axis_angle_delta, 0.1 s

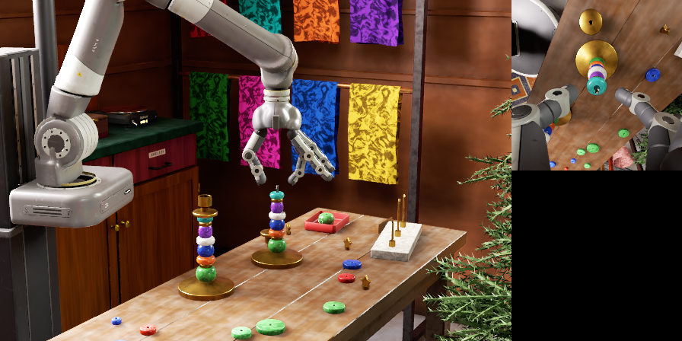R 534 115 210, 0 0 -100, 98 17 0, 51, tips 0 -38 176, 30 124 157, 0 36 178, -30 119 162. Camera 934 -1740 669, -23 95 -23, 97 24 0

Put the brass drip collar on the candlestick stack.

position: -0.9 2.5 -2.2; rotation: -0.46 0.87 0.17 0.2; gripper: 6.2; thumb: 0.0 -0.7 0.0; index: 0.0 0.0 0.0; middle: 0.0 0.5 0.0; ring: 0.0 0.3 -0.3
